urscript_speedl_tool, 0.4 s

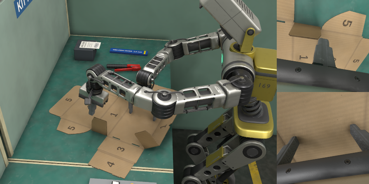R 50 1013 1161, 0 100 0, -91 0 41, 109. L -169 914 1057, -14 99 7, -90 -16 41, 0. Base. Camera 1028, 2 60 80, 100 -3 0

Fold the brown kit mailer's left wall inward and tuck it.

speedl(in_tool([0.000, 0.000, 0.000, 0.00, 0.00, 0.00]), a=5) # right
rq_move(1) # right
speedl(in_tool([-0.010, 0.000, 0.087, -0.09, -0.01, 0.00]), a=5) # left
rq_move(255) # left
set_base([0.000, 0.000, 0.000])
